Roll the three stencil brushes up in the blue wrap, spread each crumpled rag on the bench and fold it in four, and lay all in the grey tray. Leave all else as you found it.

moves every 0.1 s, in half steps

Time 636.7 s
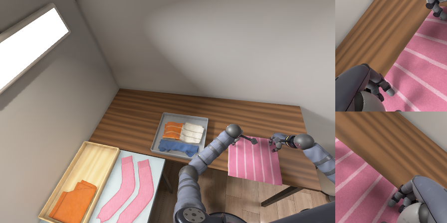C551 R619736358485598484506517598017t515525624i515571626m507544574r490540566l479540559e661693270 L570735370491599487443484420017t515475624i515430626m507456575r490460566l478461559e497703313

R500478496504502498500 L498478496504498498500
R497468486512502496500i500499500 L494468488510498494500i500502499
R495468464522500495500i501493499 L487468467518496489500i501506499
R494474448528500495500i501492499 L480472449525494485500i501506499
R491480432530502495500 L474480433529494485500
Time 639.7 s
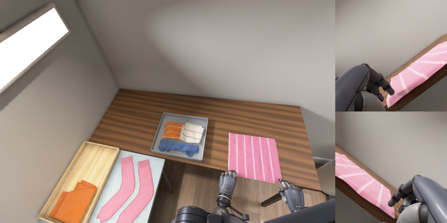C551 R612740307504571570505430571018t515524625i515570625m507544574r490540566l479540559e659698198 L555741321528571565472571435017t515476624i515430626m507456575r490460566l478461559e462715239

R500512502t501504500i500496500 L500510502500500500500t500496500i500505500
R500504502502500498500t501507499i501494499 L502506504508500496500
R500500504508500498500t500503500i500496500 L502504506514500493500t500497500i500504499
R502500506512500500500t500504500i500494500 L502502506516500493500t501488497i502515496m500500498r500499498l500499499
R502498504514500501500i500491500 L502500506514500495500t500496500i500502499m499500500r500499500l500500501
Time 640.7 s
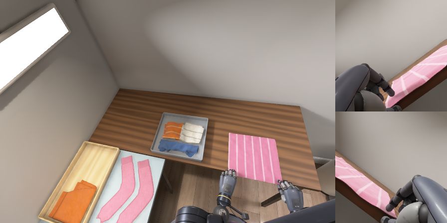C551 R612739308504567574504426567001t515535624i516558626m507544574r490540566l479540559e658699198 L556740323530567568474575439006t515466625i515433626m506456574r490460566l479461560e463716239

R500494500t500504500i501494500 L500494500t500495500
R500496500498500500500t500504500i501495500 L500496500t500495500
Rt500504500i501494499 Lt500495500
Rt500505500i501494498 Lt500495500
Rt500507500 Lt500494500
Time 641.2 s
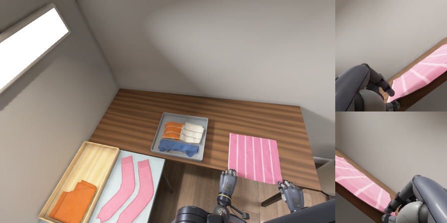C551 R612738308504568573504427568000t515538625i517552626m507544574r490540566l479540559e658699198 L556739323529568567473573438000t515458625i515433626m506456574r490460566l479461560e463716239

Rt500509498i501493498
Rt502523492i503481492m500500498r500500498l500500498 Lt500496500i500502500
Rt504534485i506471485m500500497r500500497 Lt501491496i502512497m500500498r500500498l500500499
Rt504537482i507467481m500500497r500500497l501500497 Lt500498500i500504500m499500500r500500499l500500499
Rm500500497r500500497 Li500503501m500501500r500500501l500501500
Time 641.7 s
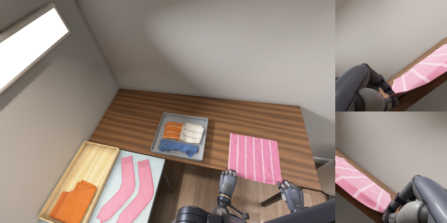C551 R612738308505568573504427568000t515540626i517550625m507544571r490540563l479540557e658699198 L556739323529568567473573438000t516453624i516437625m506456573r490460565l479461559e463716239

Rm500500497r500500497l501500498 Lt500491497i500507498r500499500l500500499
Rm500500497r500500497l500500498 Lt502478491i503519493m500500497r500500497l500499498
Rm500500497r500500497l500500498 Lt504468484i506529486r500500497l501500497
Rm500500497l500500498 Lm500500497r500500497l501499497
Rm500500497r500501497l500501498 Lm500500497r500500497
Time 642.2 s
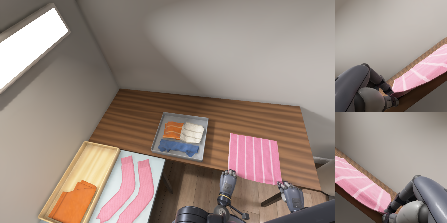C551 R612738308504568573504427568000t515540626i517550625m507544566r490540559l479540554e658699198 L556739323529568567473573438000t515451624i515438625m506456572r490460563l479461556e463716239

Rm500500497l500501498 L500498500m500500497l500500498
R500494500m500501498 L500492498498500500500m500500497r500500497l500500498
R500486500498500502500m500501498r500501499l500501499 L500486498496500500500m500500497l500500498
R500476500494498504500l500501499 L500478500494502500500m500500497r500499497l500499498
R500470502494496504500r500501499 L500472504492504500500m500500497l500499498
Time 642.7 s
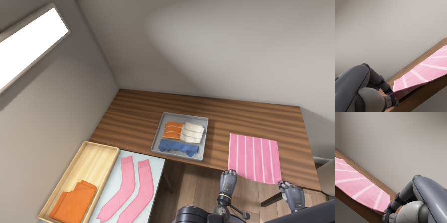C551 R611736308503570572504428570000t515540626i517550625m507545563r490541557l478541551e659698198 L556736323529570565473572436000t515451624i515438625m506455568r490460559l479460553e463716238

R504470506492494506500r499501499 L500468508490506498500m500500497r500499498
R506470510492494508500t504535483r499502499 L500470512490508498500m500500497l500499499
R504474512494494508500 L502474512492506498500m500500497r499499499l500499499
R504482510496496506500 L502482510494504498500
Lm500500498r500499499
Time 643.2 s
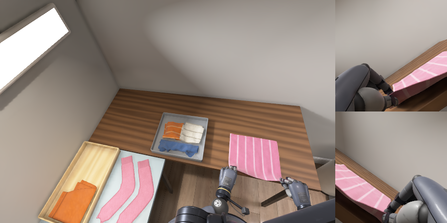C551 R612729311496574567505433574000t515540625i517550625m507545563r490543556l478542551e666693201 L556730325534574558471567432000t515451624i515438625m506454565r490458557l478458551e460715244

R500498500 L500496502r500499499
Lm500501498
hold
R500500500
hold
R500498502 L500498500
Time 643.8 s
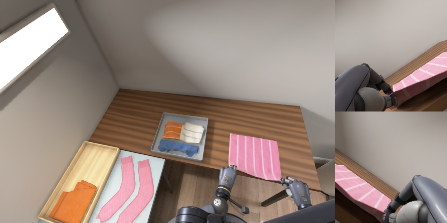C551 R612729311495574567505433574000t515540625i517550625m507545563r490543556l478542551e666693201 L556729325534574558471567432000t515451624i515438625m506455563r490457556l478458551e460715245

R504486508496498502500 L502490506496502500500
R505474516492496504500 L503478516490504498500
R511460530488494508500 L505466530486506497500
R514452543486494509500 L506458540482506499500
R516452551482494511500e551460576 L510458546478506501500
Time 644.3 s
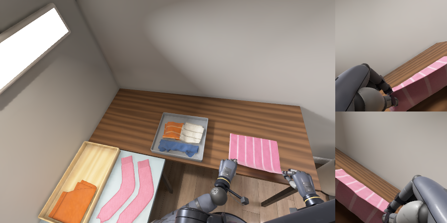C551 R614720318488579560505441580000t515540625i517550625m507545563r490543556l478542551e673688209 L557722332537580548469559426000t515451624i515438625m506455563r490457556l478458551e458715257

R516458555476496511500 L512460550474506503500
R518462559472496509500 L514460557470504505500
R518466563468496509500 L516462563468504507500
R518472565468498509500 L518470563468504507500e536474613
R518480567468498509500 L518478563468504507500
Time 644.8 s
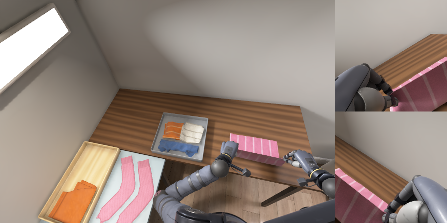C551 R618712333480591536506464593000t515540625i517550625m507545563r490543556l478542551e682680232 L561713347534591523463535414000t515451624i515438625m506455563r490457556l478458551e465712287

R516490565466498507500 L516490561468502511500
R514500563466500503500 L516500559469500515500
R514508561466500499500 L518506557471500517500
R512514558466500499500 L518510557471500519500
R512518556466502499500i507468481 L516514555471500519500
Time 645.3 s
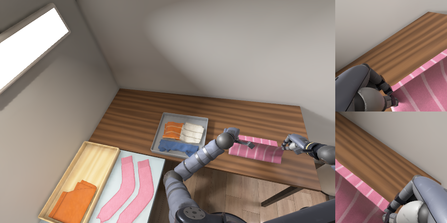C551 R622714349479598506506495600000t514541625i517550625m507545563r490543556l478542551e678680254 L565714361521598496460504409000t515452624i515439625m506455563r490457556l478458551e478704308

R512522552466502497500 L514520553471498517500
R510526550466500497500 L514524549473500517500
R510530548466500497500 L514528545473500519500
R510538544468498497500 L514534543473500519500
R510542540468498497500 L512540540473500519500
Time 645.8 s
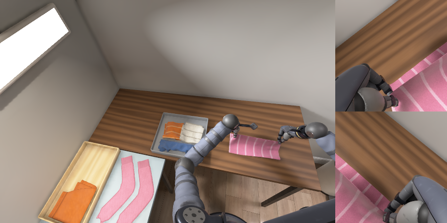C551 R625722360482595475505526596000t514542625i517551626m507545563r490543556l478542551e668680275 L568722373504595470462474411000t515452624i515439625m506455563r490457556l478458551e493696320

R509544534470500497500 L511540534475502515500
R505542530476500497500 L507540530479500513500
R505540524480500497500 L505538524484500509500
R505536518484500499500 L505536518488500508500
R504528512490500500500 L504528512490500506500
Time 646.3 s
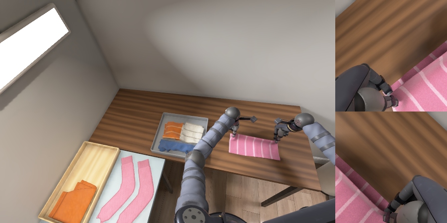C551 R626733366483588456505545589000t514542625i517551626m507545563r490543556l478542551e657680288 L570732379495589454464455418000t515452624i515439625m506455563r490457556l478458551e506688325

R502520508494500500500 L502520508494500504500
R502510504 L500510504
hold
hold
R502498502t505532484i507467481 L500498502
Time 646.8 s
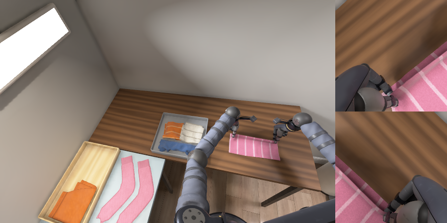C551 R626734367483587455505547588000t514542625i517551626m507545563r490543556l478542551e654680290 L570734379494588452465453419000t515452624i515439625m506455563r490457556l478458551e509687325

R502496504t504525489i505475487m500500503r500499502l500499501 L502498506t502480490i504522491m500500502r500501502l500501501
R502494508t502504497i501495497m500499506r500499503l501498503 L504496510t500501498i501509497m500500504r500501503l501501502
R502494510t501498499i500502499m500499510r500498508l501498505 L503494514t500509500i500503500m500501506r500502508l501502507
R504492512t501487500i498511500m500499508r500499505 L503492518t500519500i500494501m500501508r500501505l500502505
R503490514t502494500i499506500m500500506 L503488520t499515499i499496501l500501503
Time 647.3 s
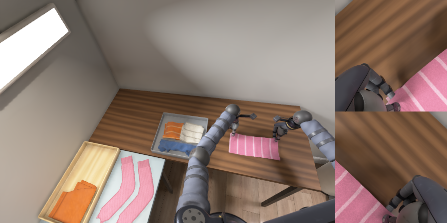C551 R627733370483587455505547588000t514535624i516558625m507543573r490541562l479540556e653679292 L571732383494588452465453419003t515465624i516438625m506456571r490460563l478461557e511684326

R503484514t501488500i498512500r500500502l500500502 L505482518t499515500i499491501m500501504r500500502l500500502
R501478514t501496500i500504500 L503478514t500504500i500498500m500500502
R502468510t500492500i499508500r500500502l500500502 L502470510t500504501i500495500r500500502
R502462504i500505500r500500502e508478506 L502464504m500500501r500500502l501500501
R504470498504504504500l501500502 L504470500500506498500t500503500i499496500
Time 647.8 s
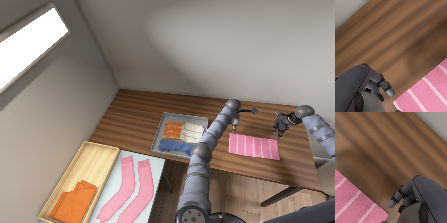C551 R628725372483588455505546588015t515526624i515568625m507544575r490541565l478539558e652675294 L572725386494588452464454419016t515475625i515432626m506456574r490460566l479461559e514679329

R506482492508510510500t500498500r500499501 L506484494502512496500
R507484486513514517500 L510492490506520496500i500498500l500500501
R509478480517516521500 L512490488508528494500t500502500i500498500
R509476478519518523500 L514488489508530494500i500498500
R509476478519518525500t500499500i500501500 L515488487508530492500t501503500i500498500
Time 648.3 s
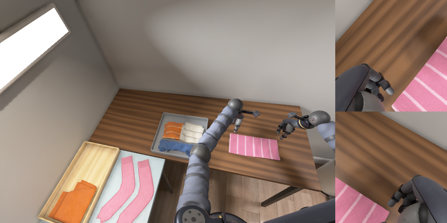C551 R629720369463588471511535593017t515525624i515569625m507544575r490540566l479539560e662678284 L575722384488591460445460426020t515478624i515429626m506456574r490460566l479461560e512680329

R507476478521518525500 L517492487508530492500
R507476478521520523500 L515494487508530494500t500502500i500498500
R505478476519520523500 L517494487508530494500
R503478476519518525500 L517494485506530492500t500502500i500498500
R501478478519518525500 L519496485506530492500
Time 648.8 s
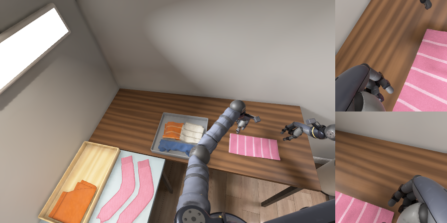C551 R630714364441581496522521595018t515524624i515570625m507544575r490540566l479539560e671683267 L579720380484594470424469442024t515480624i515426626m506456574r490460566l479461560e511682328

R501476478519518525500t500499500 L519498487508530492500t500502500i500498500
R499476476519518525500 L519498487508532492500
R499478476519518523500i500501500 L519498485504532490500t500502500i500498500
R497478476519518523500 L519500485502532490500i500499500
R497478476519518523500 L519502487502534490500i500499500
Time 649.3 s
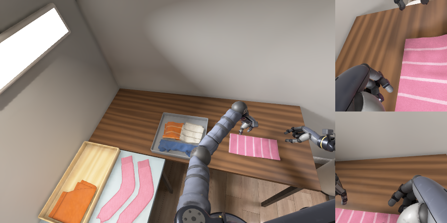C551 R629707358427565520535510593019t515523624i515571625m507544575r490540566l479539560e676687250 L584720377485597480408478466027t515483624i515424626m506456574r490460566l479461560e512683327

R495478476519518523500 L521504487502534488500
R493478476519518523500i500501500 L521504485502534488500t500501500i500499500
R493478474519518523500 L523506485500534488500
R493478474519518523500t501499500 L523506485500534488500t500502500i500498500
R491478474519518523500 L523508485502532488500
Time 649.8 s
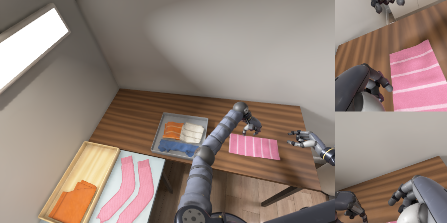C551 R627700353421543543549503587020t515523624i515572625m507544575r490540566l479539560e676690235 L590722373490598486401489496030t515484624i515422626m506456574r490460566l479461560e516682326

R489476474519518525500t500499500 L525508483502532488500e518490501
R487476473519518525500t500499500 L525510483502534490500t500501500e518482503
R489478476519516523500 L523512485502532490500t500501500i500499500e520480505
R491482480515514517500 L521512487500526490500e518482503
R493486486512510512500 L514508493500520492500e516484503
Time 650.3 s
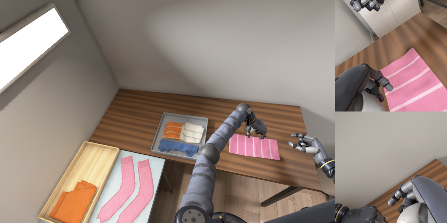C551 R625693347422520560561500579021t515522624i515572625m507544575r490540566l479539560e664702223 L597725370496599490403498524031t515485624i515421626m506456574r490460566l479461560e521678327

R496494492506506508500 L506504496
L502500498
L500500500500500500500
hold
hold
L500506500
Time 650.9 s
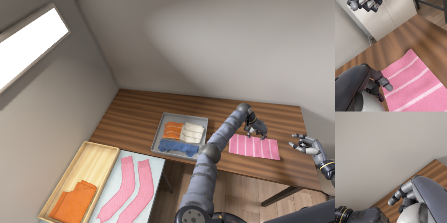C551 R625693346423517561562500578021t515522624i515572625m507544575r490540566l479539560e661705221 L597725370497599490404499526032t515485624i515421626m506456574r490460566l479461560e523677327

L500514500
L500524500e502496502
L500532502e502492502
L500534504e506492502
R498500500 L502534502e510494498
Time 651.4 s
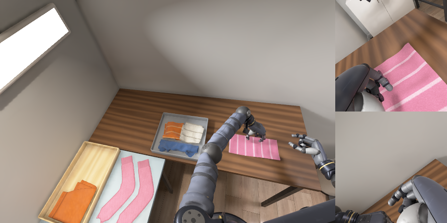C551 R625693346423517561562500578021t515522624i515572625m507544575r490540566l479539560e661705221 L597733370496599490404499526032t515485624i515421626m506456574r490460566l479461560e524676327

L502526502e510494498
L500518500
L500508500
hold
L500500500
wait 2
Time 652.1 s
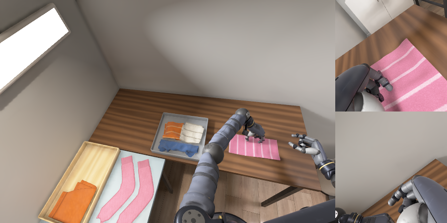C551 R625693346423517561562500578021t515522624i515572625m507544575r490540566l479539560e661705222 L598736370496599490404499526032t515485624i515421626m506456574r490460566l479461560e526675327

L500504500
L500506500
L500508498
L498510498
L498510500
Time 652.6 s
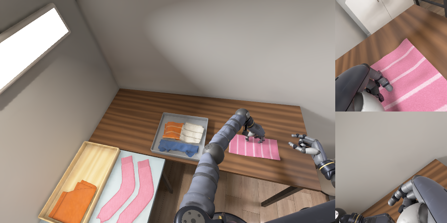C551 R624693346423517561562500578021t515522624i515572625m507544575r490540566l479539560e661705222 L598737370497599490404500526032t515486624i515421625m506456574r490460566l479461560e526676327

hold
Lt501500500
Li500499500
hold
Lt501499500i500501500
Lt500494500i500505500m500500499r500500499l500500499
Lt501490499i501510499m500500497r500500497l500500497
Lt501489499i501511499l501500497
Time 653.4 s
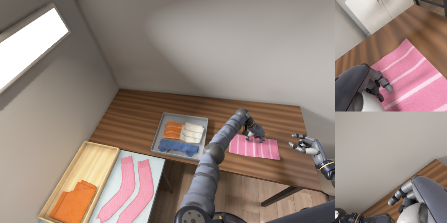C551 R624693346423517561562500578021t515522624i515572625m507544575r490540566l479539560e661705221 L598737370497599490404500526027t515483624i515424625m506456573r490460565l478461559e526675326

L496512500t501490499i501510499m500500497r500500497
Lt500494500i500505500m500500497r500500497l501499498
Lt500497500i500502500r500500498l500500498
Lt499500500i499499500m500500499l500500499
L498510500t499503501i499496501m500500502r500500502l500500502
Lt499505501i499493501m500499503r500499504l500501503
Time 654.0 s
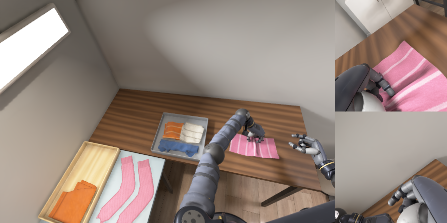C551 R624693346423517561562500578021t515522624i515572625m507544575r490540566l479539560e661705221 L598737370497599490404499526017t516476624i516432624m507456570r490460562l479460556e526675326

Lt499506501m500499503
Li499493501m500500502r500500502l500500502
Lt499506501i499493501m500500502r500501501
Lt500506501r500501501l500500501
Lt500506500i500494500m500500501
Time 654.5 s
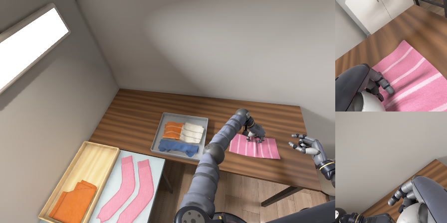C551 R624693346423517561562500578021t515522624i515572625m507544575r490540566l479539560e661705221 L598736370497599490404500526024t515480625i515426625m507456573r490460566l479461559e526675326

Li500495500
Lt500503500i500497500
Lt500496500i500502500
Lt500489499i501510499m500500498r500499498l501500498
Lt501481497i502517497m500500497r500500497
Lt502477494i503522495m500500497l501500497
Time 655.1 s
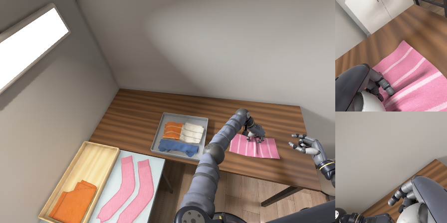C551 R624693346423517561562500578021t515522624i515572625m507544575r490540566l479539560e661705222 L598737370497599490404499526014t516474624i516433624m507456572r490460564l479461558e526675326

Lt501483496i501514497m500500497r500500497
Lt500494499i500504500m500500497r500500497l501500497
L498506500t499502502i499497502m500500497r500500497
L498508500t499503502i499496502m500500497r500500497l500500498
L498510500i499495502m500500497l500499498
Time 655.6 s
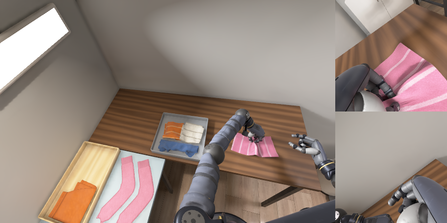C551 R624693346423517561562500578021t515522624i515572625m507544575r490540566l479539560e661705222 L598737370497599490404499526000t516461621i517444622m507456567r491460560l479461554e526676326

Lt500504502l500499499
Lt500507502i499493502m500500501r499499501l500500501
Lt499511502i498490502m500501505r499500503l500501503
Lt499514502i498487502r500501504
Lt499514502i499487502
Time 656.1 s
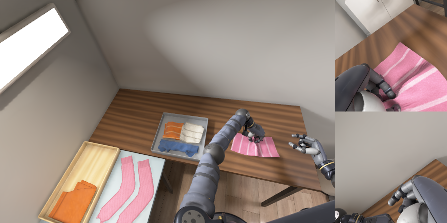C551 R624693346423517561562500578021t515522624i515572625m507544575r490540566l479539560e661705221 L598737370497599490404500526004t516467623i516439623m507457570r490460562l479461556e526676326

Lt499513502i499488502m499500502r500500502l500500502
L496512502t499512502i499489502m499500502r500500502
Lt499510502m500500502l500500502
L496512500t499503501i499494501m500499503r500499502l500500502
Lt500494500i500502500m500500501
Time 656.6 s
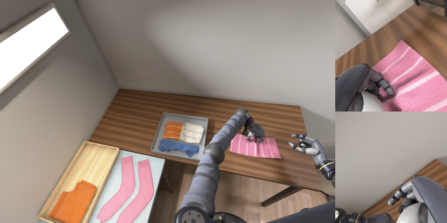C551 R624693346423517561562500578021t515522624i515572625m507544575r490540566l479539560e661705221 L598737370497599490404500526018t515477624i515430625m506457572r490461565l478461558e526675326

Lt501488498i501509499m500500498r500499498l501499499
L496512500t501483496i501515497m500500497l501499497
L498512500t501482495i502517496m500500497r500500497
Lt501489497i501511497m500500497r500500497l500500498
Lt500496499i500503499m500500497r500500497l500500498
